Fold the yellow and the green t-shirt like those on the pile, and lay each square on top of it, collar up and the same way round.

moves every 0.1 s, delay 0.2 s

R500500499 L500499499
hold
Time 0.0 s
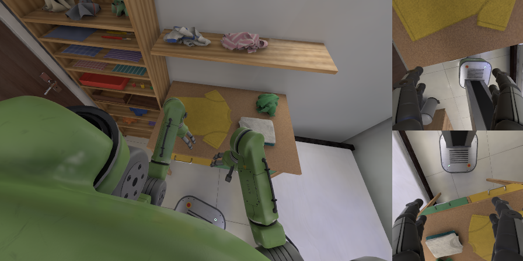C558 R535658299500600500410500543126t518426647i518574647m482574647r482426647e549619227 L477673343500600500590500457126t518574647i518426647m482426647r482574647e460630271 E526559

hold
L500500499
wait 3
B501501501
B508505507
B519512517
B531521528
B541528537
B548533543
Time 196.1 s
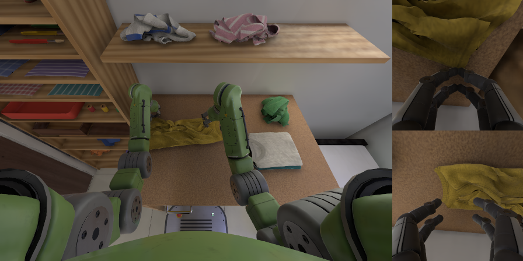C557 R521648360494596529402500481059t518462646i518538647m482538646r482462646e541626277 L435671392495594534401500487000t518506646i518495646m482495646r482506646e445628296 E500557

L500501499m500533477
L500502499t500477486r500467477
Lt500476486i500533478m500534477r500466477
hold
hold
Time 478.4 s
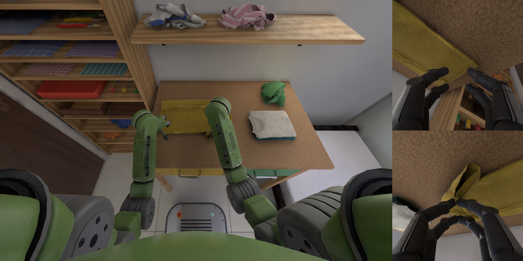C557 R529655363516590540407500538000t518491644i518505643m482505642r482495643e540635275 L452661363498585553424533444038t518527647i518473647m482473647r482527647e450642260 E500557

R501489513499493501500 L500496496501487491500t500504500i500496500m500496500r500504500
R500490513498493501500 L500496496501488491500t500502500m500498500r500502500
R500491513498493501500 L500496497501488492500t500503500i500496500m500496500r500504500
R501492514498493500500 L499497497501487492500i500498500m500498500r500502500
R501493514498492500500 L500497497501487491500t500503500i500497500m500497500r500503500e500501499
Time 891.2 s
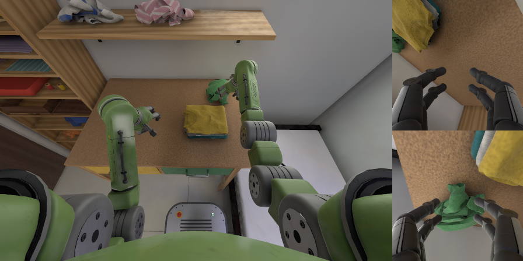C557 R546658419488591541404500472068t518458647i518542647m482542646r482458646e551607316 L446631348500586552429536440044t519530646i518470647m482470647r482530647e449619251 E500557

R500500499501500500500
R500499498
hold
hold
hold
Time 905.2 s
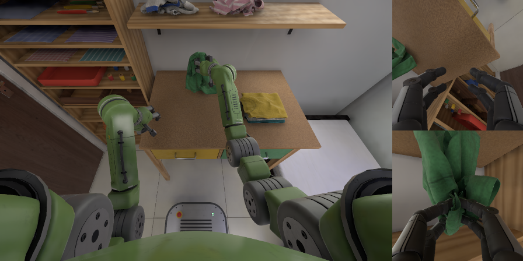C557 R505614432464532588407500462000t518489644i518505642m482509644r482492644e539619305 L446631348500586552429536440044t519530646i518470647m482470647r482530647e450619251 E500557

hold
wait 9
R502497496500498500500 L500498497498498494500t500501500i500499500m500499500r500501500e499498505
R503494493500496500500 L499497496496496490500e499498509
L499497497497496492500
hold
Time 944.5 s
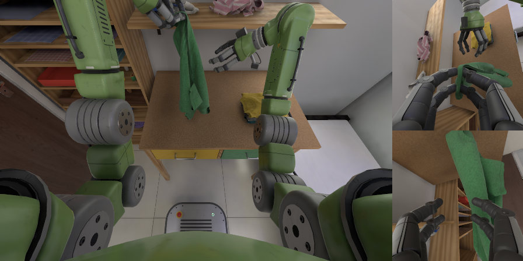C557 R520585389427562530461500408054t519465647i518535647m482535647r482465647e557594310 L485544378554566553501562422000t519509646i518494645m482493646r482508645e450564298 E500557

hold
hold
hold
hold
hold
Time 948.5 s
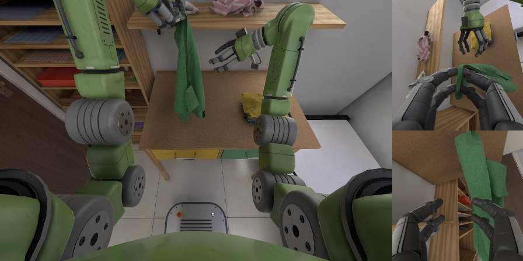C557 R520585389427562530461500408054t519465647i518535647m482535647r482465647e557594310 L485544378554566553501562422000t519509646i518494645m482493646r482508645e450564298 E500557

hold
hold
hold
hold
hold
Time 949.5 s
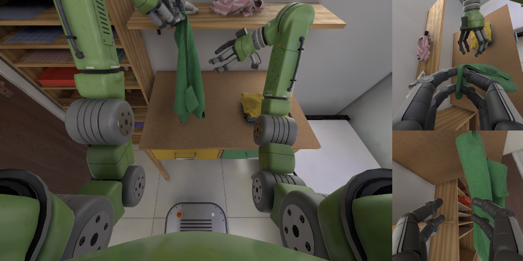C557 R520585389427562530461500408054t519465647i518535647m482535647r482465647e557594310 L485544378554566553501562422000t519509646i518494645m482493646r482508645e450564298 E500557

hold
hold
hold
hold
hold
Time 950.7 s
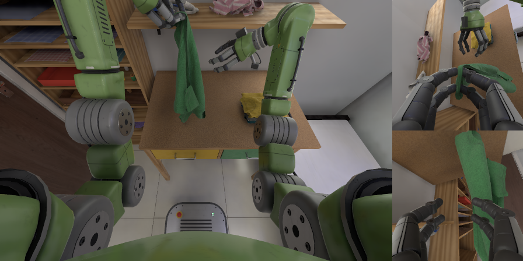C557 R520585389427562530461500408054t519465647i518535647m482535647r482465647e557594310 L485544378554566553501562422000t519509646i518494645m482493646r482508645e450564298 E500557

hold
hold
hold
R508499495500501500500t500499500i500501500m500502500r500498500 L500492495502499501500
R517499491500502500500t500497500i500503500m500503500r500497500 L500484492504498503500
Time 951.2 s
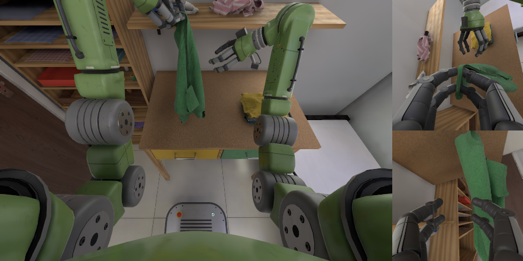C557 R520585389427562530461500408054t519465647i518535647m482535647r482465647e557594310 L485544378554566553501562422000t519509646i518494645m482493646r482508645e450564298 E500557

R521500486501502501500m500503500r500497500 L501477489506496504500
R520502484 L501474488507495504500
R519505482501501501500 L501471486508495505500
R519506480500502501500 L500467486509495505500
R520509477500502502500 L499463485509495505500
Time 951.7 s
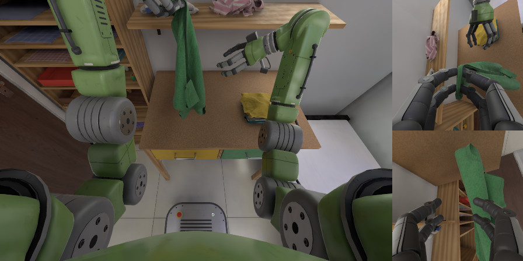C557 R530586383428560533458501409059t519462647i518538647m482538647r482463647e561598304 L485533374545563563501570429000t519509646i518494645m482493646r482508645e453561297 E500557

R520510475 L499460484508495504500e512485514
R521511473501501501500 L499457482508495504500
R520511473500501501500 L499457483508495504500
R513508482500500501500 L499472488506497503500
R504502492 L499489494
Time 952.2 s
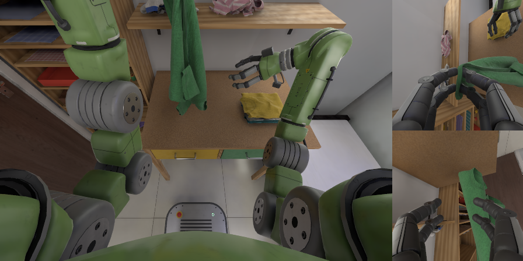C557 R541591370427558537455500411059t519462647i518538647m482538647r482462647e565605292 L484512366535556575501580440000t519509646i518494645m482493646r482507645e459551298 E500557

hold
Lr500468480
hold
hold
L499498496
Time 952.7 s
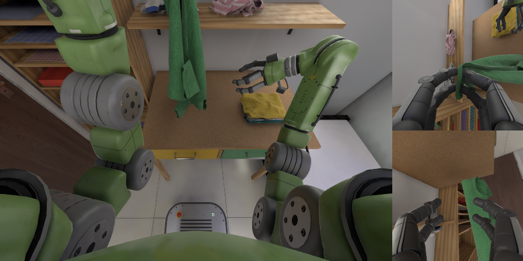C557 R542592369427558536456500410059t519462647i518538647m482538647r482462647e566606291 L484510366533555577501581442000t519509646i518494645m482492646r482507645e460550298 E500557

hold
hold
hold
hold
hold
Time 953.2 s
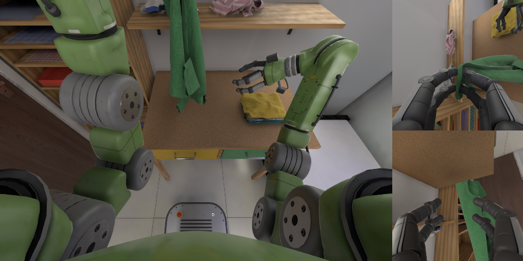C557 R542592369427558536456500410059t519462647i518538647m482538647r482462647e566606291 L484509365533554577501581442000t519509646i518494645m482492646r482507645e459550298 E500557

hold
hold
hold
hold
hold
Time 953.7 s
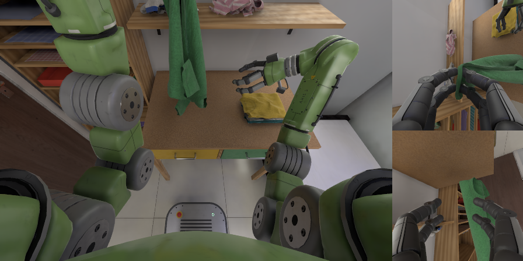C557 R542592369427558536456500410059t519462647i518538647m482538647r482462647e566606291 L484509365533554577501581442000t519509646i518494645m482492646r482507645e459550298 E500557

hold
R498500499497500505500 L499499501501498500500
R496501500493500511500t500501500 L499498504502497500500
R495502500492500513500 L499498506502496501500
R495502500492501513500i500498500m500498500r500502500 L499498506502495501500
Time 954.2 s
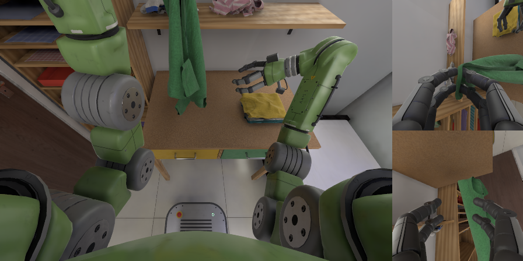C557 R541592369423554534456493411059t519462647i518538647m482538647r482462647e566606292 L484509367532554578502582443000t519509646i518494645m482492646r482507645e461550299 E500557

R495501500492501513500i500499500m500499500r500501500 L499499505503495501500
R494501500492500514500t500501500i500499500 L499498505503496500500
R494501499492500514500 L499498505502496500500e505503503
R494501500493500513500t500501500i500498500m500498500r500502500 L498498505503496501500e505502502
R494502500493500513500i500499500m500499500r500501500 L498499506503496501500e506503503
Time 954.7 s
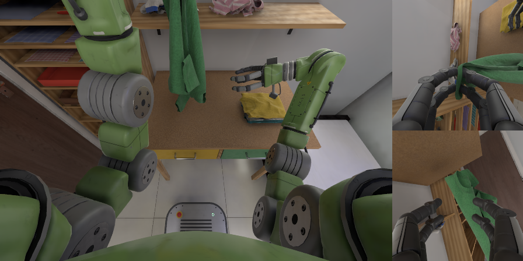C557 R538593369412538527460469414057t519463647i518537647m482537647r482463647e567608291 L484509371525551582505584446000t519509646i518494645m482492646r482507645e464551302 E500557

R493502500492500513500t500501500i500498500m500498500r500502500 L499498506503496500500e506503504
R494502500492500513500i500500499m500500499r500499500 L499498506502495500500
R494501499492500514500i500500499m500500499r500501500 L499498505503495501500
R494501499492500514500i500501500m500501500r500499500 L499498505503496501500
R493501499492500513500i500500501m500500501r500501500 L498498505503496501500
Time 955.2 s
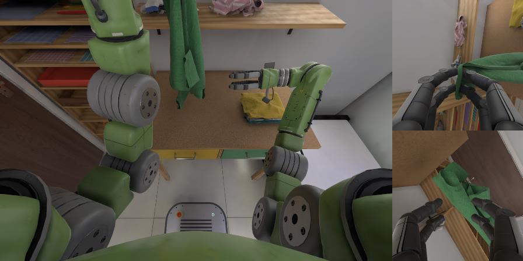C557 R535594370404517523472446421055t519464647i518535646m482536646r482464647e566612290 L484508375516547587508587451000t519509646i518494645m482492646r482507645e467552303 E500557

R493502500492501513500 L498498506503496500500
R493502500492501513500t500501500i500499500m500499500 L499498506503496500500
R493502499491500512500 L499498506502495501500
R493502499490500512500 L499498506502495501500
R493501499490500512500 L498498506503496500500
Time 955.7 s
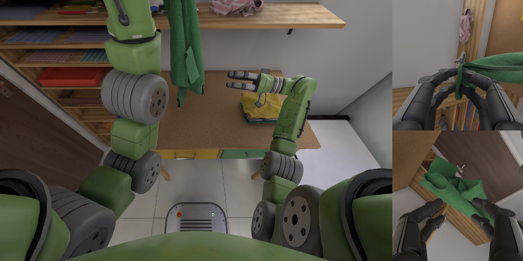C557 R532594370402500522484431430054t519465647i518535647m482535647r482465647e564616288 L483507379510544589511589455000t519509646i518494645m482492646r482507645e471554306 E500557

R493501499490500512500t500501500i500499500m500499500r500501500 L498498506503496500500
R493501499490499511500 L498498507503496501500
R493501500490499511500 L498498507503496501500
R493501500490500511500 L499498507503496501500
R493502499490500511500r500501500 L499498507502496500500
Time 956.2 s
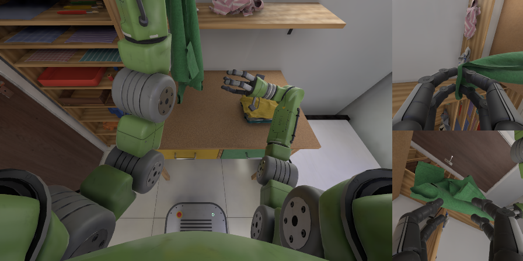C557 R529595371404484523501417444052t519466647i518534647m482534647r482466647e562619285 L483506383503541591513591460000t519509646i518494645m482492646r482507645e474555308 E500557

R492501498490500512500 L499498506502495500500
R492501499490500512500t500501500i500499500m500499500 L499498506503495501500
R493501499490500511500 L499498506503496501500
R493501499490500511500r500501500 L498498505503496501500
R492501499490500512500 L498499504503496500500
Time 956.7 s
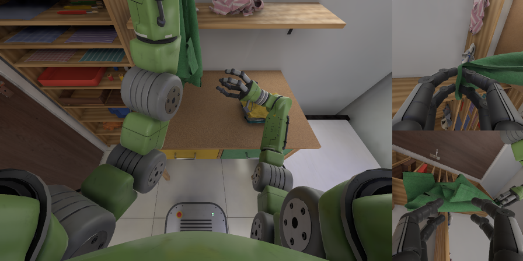C557 R525595371410468528521410463051t519467647i518534647m482534647r482466647e558623281 L483505388494537593515592464000t519509646i518494645m482492646r482507645e477556310 E500557

R492502499490500512500t500501500i500499500m500499500r500501500 L499499504503496500500
R492501499490500511500 L499499503502496501500
R492501499490500511500m500499500r500501500 L499499502502496501500
R492501499489500511500i500499500 L499499502
R492501499489500511500t500501500m500499500r500501500 L499499502501499500500
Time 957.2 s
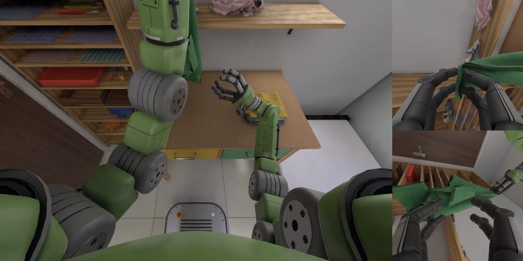C557 R522596372417456534538410478050t519467647i518533647m482533647r482467647e555626275 L482505390488533593516594469000t519509646i518494645m482492646r482507645e480557311 E500557

R492501499489500510500 L498498501501499500500
R492501499489500510500t500501500i500499500m500499500r500501500e494499488 L498499501501499500500
R492500498489500510500 L499499500501499500500
R492501498488500511500i500499500m500499500 L499499500501499500500
R492502499488500511500 L500499501501499500500
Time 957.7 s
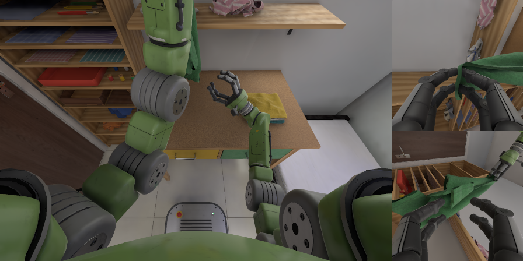C557 R518598372426450544555416496048t519468647i518532647m482532647r482468647e552627268 L482506392486532594516594470000t519509646i518494645m482492646r482507645e480559311 E500557

R492500499489500510500i500499500m500499500r500501500 L499499501501499500500
R492500499489500510500 L499499501501499500500
R491501499489500510500 L499499500501499500500
R492500498489500510500 L499499500501499500500
R492501498488500511500t500501500i500499500m500499500r500501500 L499499499501499500500
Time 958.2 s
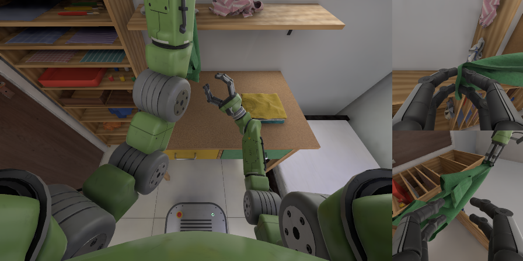C557 R515598372435447555569429513047t519468647i518531647m482531647r482469647e549628261 L482506393484531594517594472000t519509646i518494645m482492646r482507644e481559311 E500557

R492500498489500511500 L499499499501499500500
R491500499489501510500t500501500i500499500m500499500r500501500 L499499499501499500500
R492500499489501510500
R492500499489500509500 L499499499500499500500
R495500499493500506500 L499499499
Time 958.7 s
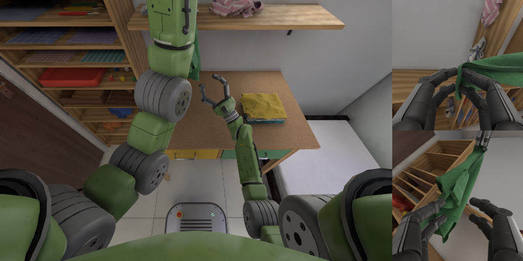C557 R511599373446448566581448526045t519469647i518530647m482530647r482470647e548627254 L482506394483530594517595473000t519509646i518494645m482492647r482507644e481559312 E500557

hold
hold
hold
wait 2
L499499499
hold
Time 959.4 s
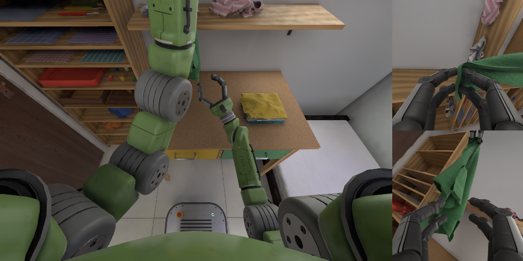C557 R510599373449450570584454529045t519470647i518530647m482530647r482470647e548627252 L482506394482530594517595473000t519509646i518494645m482492647r482507644e482559312 E500557

hold
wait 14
R496498505500501500500t500502500i500498500m500498500r500502500
R494497511500503500500t500504499i500495499m500495499r500506499
R492496513500504500500t500503500i500498500m500498500r500502500
R492496513500504500500t500504499i500495499m500495499r500505499
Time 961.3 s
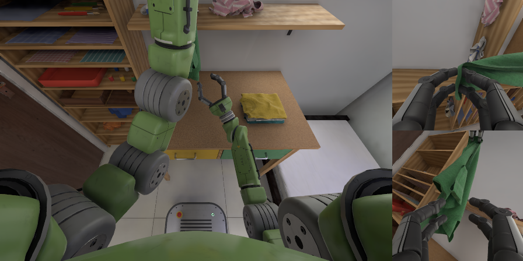C557 R509598376450450570585454527041t519471647i518528646m482529646r482472647e547627255 L482506394482530594517595473000t519509646i518494645m482492647r482507644e482559312 E500557

R492495512500504500500t500509498i500488497m500488497r500512497
R492495512500503500500t499500500i500500501m500500501r500501500
R491496512500503500500t500503500i500496500m500496500r500504500
R491496512500503500500t500498501i500503501m500503501r500497501 L499499498
R490496512500503500500t500503500i500496499m500496499r500504500
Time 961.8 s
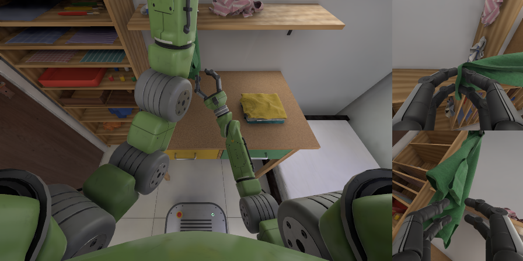C557 R505597383455449573586454522030t518477646i518523646m482523646r482478646e546628261 L482506394482530594517595473000t519509646i518494645m482492647r482507644e482559312 E500557

R491496511499503499500t500500501i500501501m500501501r500498501
R494497506
hold
Rm500501500
hold
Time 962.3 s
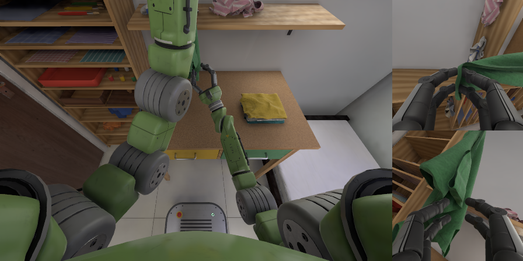C557 R502595388457450575587454519029t518477647i518522647m482522647r482478647e545628265 L482506394482530594517595473000t519509646i518494645m482492647r482507644e482559311 E500557

hold
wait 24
R499495500
R499491502
R499488503
R499488503
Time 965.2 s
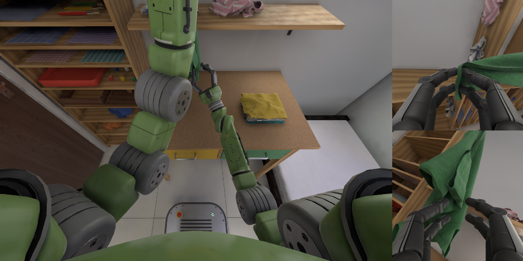C557 R502594388457450575587454519029t518477647i518523647m482523647r482477647e544627265 L482506394482530594517595473000t519509646i518494645m482492647r482507644e482559311 E500557

R499487502
R499488500
R499490499
R499491498
hold
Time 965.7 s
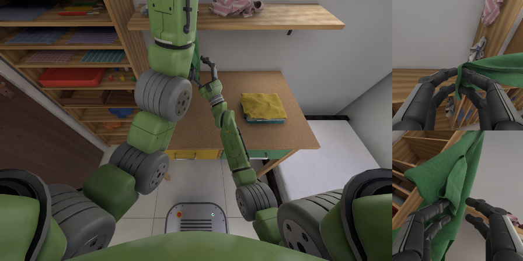C557 R502588390457450575587454519029t518477647i518523647m482523647r482477647e544625267 L482506394482530594517595473000t519509646i518494645m482492647r482507644e482559311 E500557

R500498499
hold
hold
hold
hold
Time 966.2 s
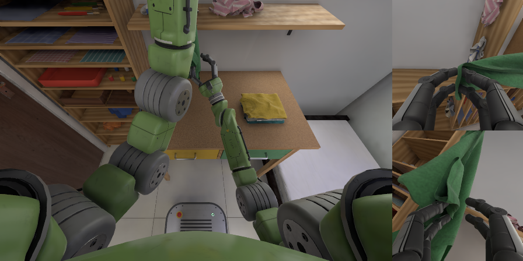C557 R502587390457450575587454519029t518477647i518523647m482523647r482477647e544625267 L482506394482530594517595473000t519509646i518494645m482492647r482507644e482559311 E500557

hold
hold
hold
hold
hold
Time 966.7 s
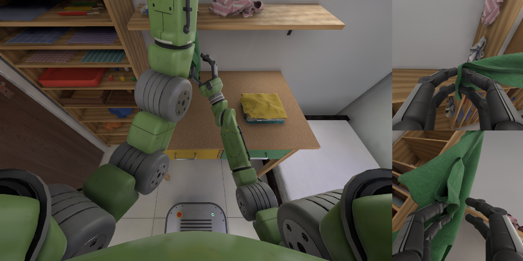C557 R502587390457450575587454519029t518477647i518523647m482523647r482477647e544625267 L482506394482530594517595473000t519509646i518494645m482492647r482507644e482559311 E500557

hold
hold
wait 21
R499498498503503496500t500501500i500499500m500499500r500501500
R499497497505505492500t500503500i500497500m500497500r500503500
R499497497506507490500t500504499i500494499m500495499r500505499
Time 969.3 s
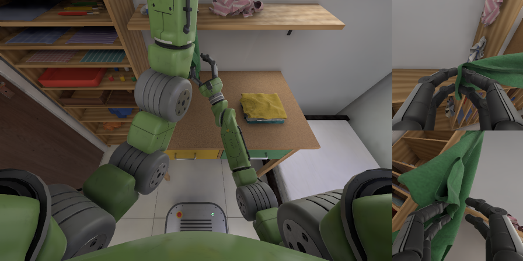C557 R502587390457450575587453518029t518477647i518523647m482523647r482477647e544625267 L482506394482530594517595473000t519509646i518494645m482492647r482507644e482559311 E500557

R499498498506507490500t500510497i500486496m500486496r500513496
R498498499506506491500t500517493i500476490m500476490r500524490
R497499499505505492500t500522490i500470484m500470485r500530485
R497501499503504494500t500518492i500476487m500476488r500524488
R497500499502502497500t500517492
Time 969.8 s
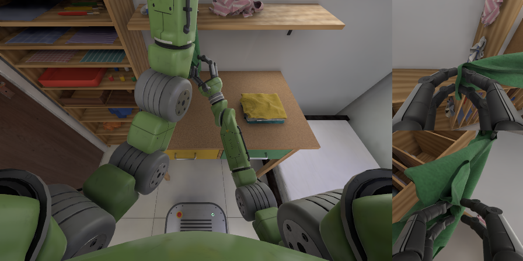C557 R501586389457449575579438503000t518490643i518506642m482505641r482495641e544627267 L482506394482530594517595473000t519509646i518494645m482492647r482507644e482559312 E500557

R497501499501501499500t500518491i500476486m500478488r500522488
R496501499t500519490i500474485m500477486r500524486
R496502499
Rm500476486
R499501498t500520490
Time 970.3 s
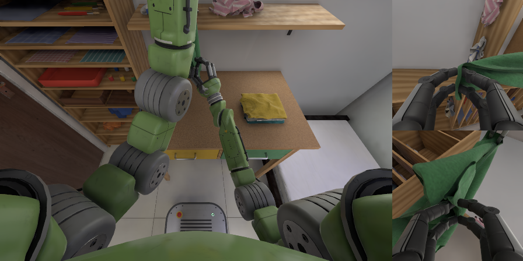C557 R500587389458449575576435499000t518492644i518507643m482505642r482495642e544628267 L482506394482530594517595473000t519509646i518494645m482492647r482507644e482559311 E500557

R499500498i500473484
Rt500520489r500525485
Rt500520489i500472483m500475485
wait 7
R508494500498498495500 L496500498500503499500
R516490502496497491500 L493501496499505499500
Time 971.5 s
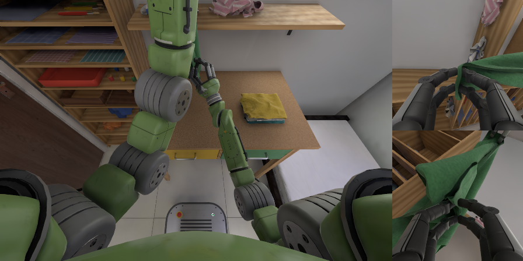C557 R499587389458449575576435499000t518492644i518507643m482505642r482495642e544628267 L482506394482530594517595473000t519509646i518494645m482492647r482507644e482559311 E500557

R519488501494496490500 L491502495498507499500
R518488500494496490500e507478499 L490503494497507498500
R517487499494496490500 L489504494497508498500
R516487499494497490500r500526484e506483503 L488505493497508498500
R515487498494497489500t500521488e505487504 L487505493498507499500
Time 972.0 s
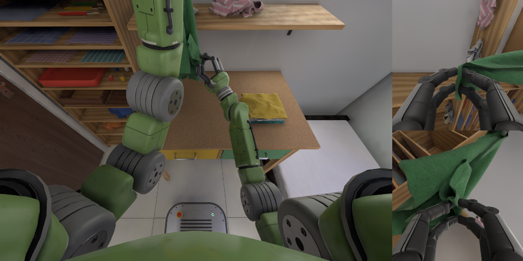C557 R507583390446463576565424509000t519492644i518507643m482505642r482495642e547617266 L479508393492533594516593468000t519509646i518494645m482492647r482507644e474560312 E500557

R514486497494496490500e505491507 L486505492498507499500
R513485495494496491500e505493508 L485507491497507498500
R512484493495497491500e505494507 L483509490497507498500
R511482491495497491500e505495508 L480510489497507499500
R510482490495497492500 L479512487497507499500
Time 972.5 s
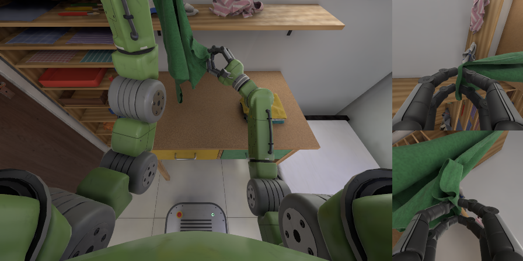C557 R515577389436481575550416521000t519492644i518506643m482505643r482495643e550611269 L472511389505537593514592463000t519509646i518494645m482492647r482507644e463562311 E500557

R509482489495497492500 L478513486497507498500
R509482488495497491500 L478514485497507498500
R508482488495497491500 L478515484497507498500
R507482487495497492500 L479515484498508499500
R506483487495497492500m500474484 L481515484498508499500
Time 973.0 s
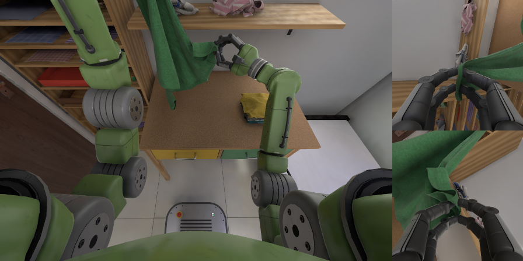C557 R520567383431500572533411532000t519491645i518506643m482505643r482495643e553608274 L461519382519541589511589457000t519509646i518494645m482492647r482507644e449567307 E500557

R504483487496497492500 L483515483497507499500
R502484488497497493500 L486515483497506499500e482510491
R502485487497498494500 L489515483498505499500
R501485487497498495500 L490516483498504499500
R501485486498498496500 L490515482498503499500
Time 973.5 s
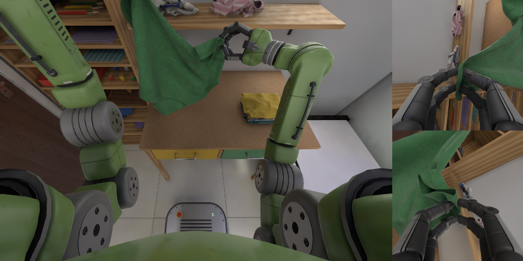C557 R522560378428513568521410539000t519491645i518506643m482505643r482495643e555604280 L453526374529543585507588453000t519509646i518494645m482492647r482507644e438574300 E500557

R500485485498498497500 L490515481498504499500
R500486484498499497500 L490516482498504499500
R499486483498499496500 L490516482498504500500
R499486482498498496500 L490516481498504500500
R498486482498498496500 L491516481498504499500
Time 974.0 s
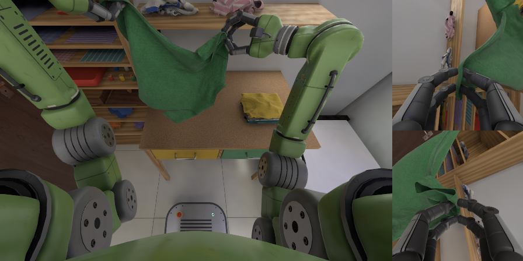C557 R522553371428521566514411543000t519491645i518506643m482505643r482495643e557600283 L448535365536544582506587451000t519509646i518494645m482492647r482507644e432581293 E500557

R498486481498499497500 L491517481498503499500
R497487480498499496500 L492517481498503499500
R497487479498498496500 L492517480498504500500
R496487479498498496500 L493517480498504500500
R496488479498499497500 L493518480498504500500
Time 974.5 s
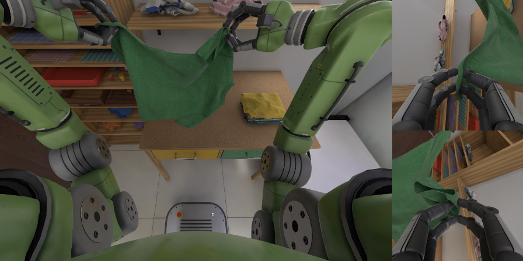C557 R521546361428528563507412546000t519491645i518506643m482505643r482495643e558596287 L444544355541546579504585448000t519509646i518494645m482492646r482507644e428589286 E500557

R496488478498499497500 L493518480498504499500
R496488479498498496500 L494517481498504499500
R497492486 L496511487
hold
hold
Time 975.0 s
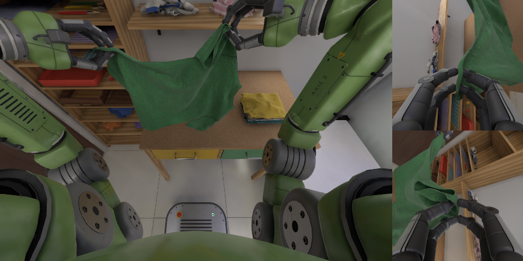C557 R519540351428534561500413549000t519491645i518506643m482505643r482495643e559592290 L440553345547547575501584446000t519509646i518494645m482492646r482507644e425597279 E500557

hold
hold
hold
L501499498
Re501502506 Le490507515
